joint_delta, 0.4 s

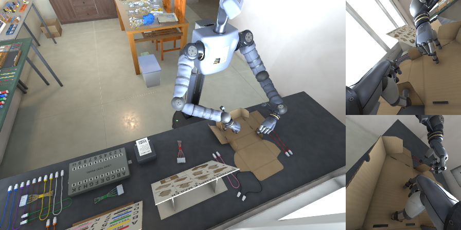R joints 45 35 -70 92 68 -47 -22, 493 -55 16, 1 2 -100, 35 94 2, 54, tips 17 -3 124, 15 87 126, 6 44 68, -10 42 61, -22 40 55. L joints 39 24 -41 65 98 -54 -71, 607 77 60, 14 -40 -90, -29 86 -43, 30, tips 16 -15 107, 16 -78 107, 6 -44 74, -10 -40 66, -21 -39 60. Torso joints 728. Base. Camera 849 -731 1012, -54 28 -80, 43 90 2

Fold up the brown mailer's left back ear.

R491490491471505507479485t498509501i501500500m500500500r500500501l500500500 L555449411462374524627501t499501500m500500500r500500500l500500500 T499 B500500501
